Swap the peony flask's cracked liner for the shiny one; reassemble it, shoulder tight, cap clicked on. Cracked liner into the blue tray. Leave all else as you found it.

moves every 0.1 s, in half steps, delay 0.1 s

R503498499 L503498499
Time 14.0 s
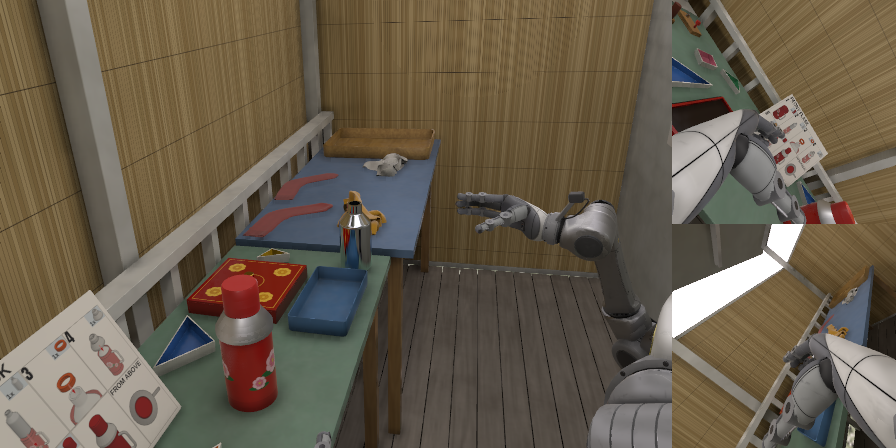C523 R564606510400499491491493599104t509490633i525612635m507613635r489613631e659685493 L474621365469503595593478531104t509510633i525388635m506387635r489387631e559675282

R503496499 L503494499
R503486499e500488500 L503486499e500488500
R503474499e501476498 L502474501e501476503
R503462499e503464497 L502464501e501464503
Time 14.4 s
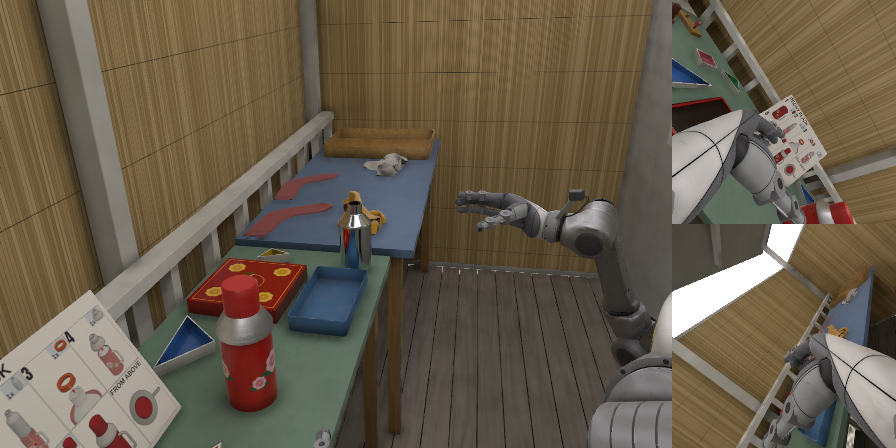C523 R564605510400499491491493599104t509490633i525612635m507613635r489613631e658684493 L474619365469503595593478531104t509510633i525388635m506387635r489387631e558674282

R504454499e499456502 L503454499e498456499
R504444501e495450509 L503444499e491450497
R502446501e495450509 L504444499e491452497
R502452501e497454503 L504452501e496456499
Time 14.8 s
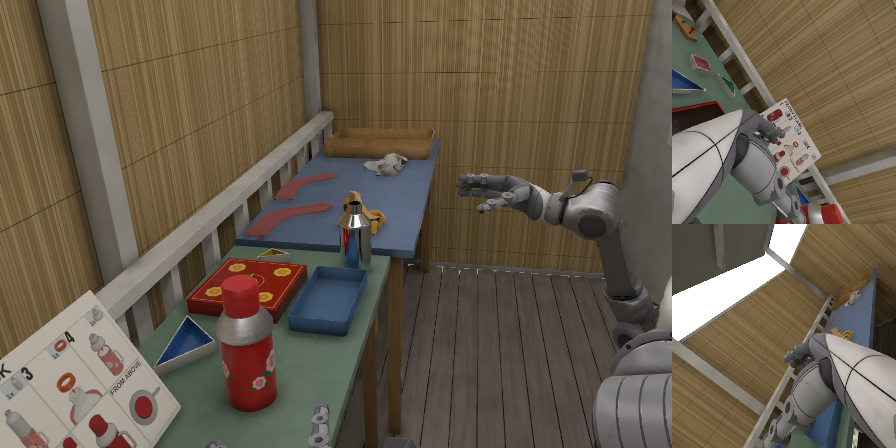C523 R564593510400499491491493599104t509490633i525612635m507613635r489613631e658672495 L474608365469503595593478531104t509510633i525388635m506387635r489387631e557662281

R503458499e501458498 L503456499e500458500
R503456499e501458498 L503456499e500458500
R503456499e500458500 L503454499e498456499
R503454499e500458500 L502454501e498458499
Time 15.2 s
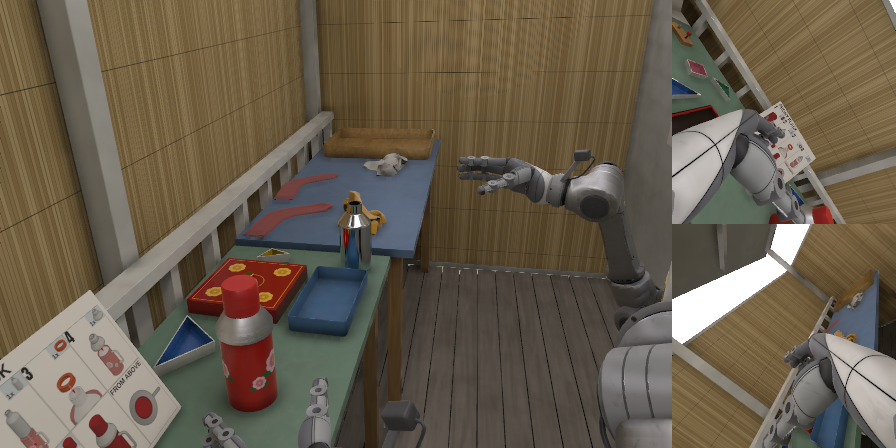C523 R564584510400499491491493599104t509490633i525612635m507613635r489613631e657663495 L474599365469503595593478531104t509510633i525388635m506387635r489387631e557653281

R504454499e500456500 L503454499e497456501
R504456499e500458500 L503454499e499458502
R503458499e501458498 L504456499e500458500
R503458499e501460498 L504458501e502458501
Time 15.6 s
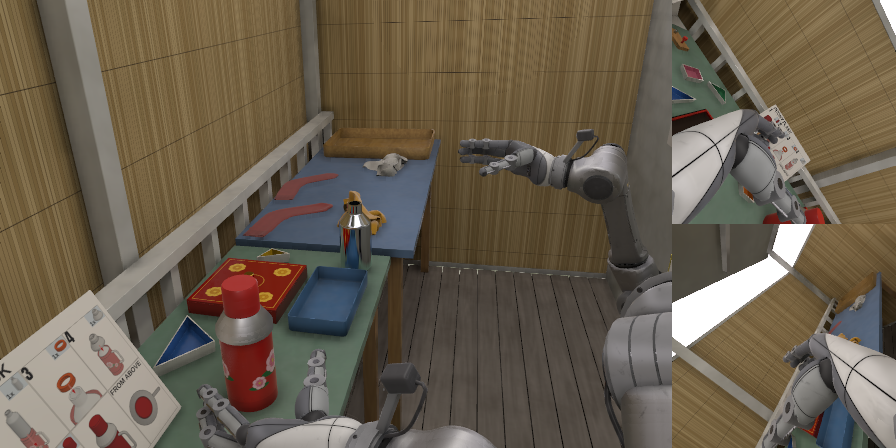C523 R564575510400499491491493599104t509490633i525612635m507613635r489613631e657654495 L474590365469503595593478531104t509510633i525388635m506387635r489387631e557644281

R503456499e501458498 L503458499e502458501
R504456501e500458500 L503456499e499458502
R503456499e500458500 L503454499e497458501
R503458499e503460499 L502456501e499458502
